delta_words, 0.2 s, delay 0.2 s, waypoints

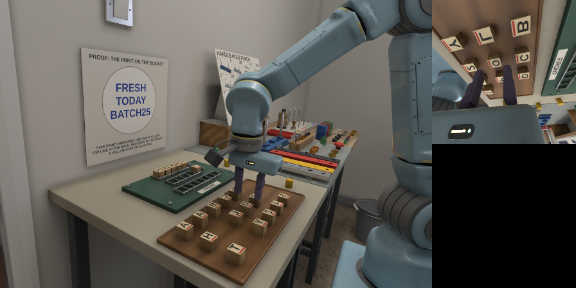R 71 231 524, 0 100 0, -85 0 53, 35. Camera 291, 2 25 97, 100 -8 0

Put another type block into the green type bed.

R down 6 near 1 tipaway 0
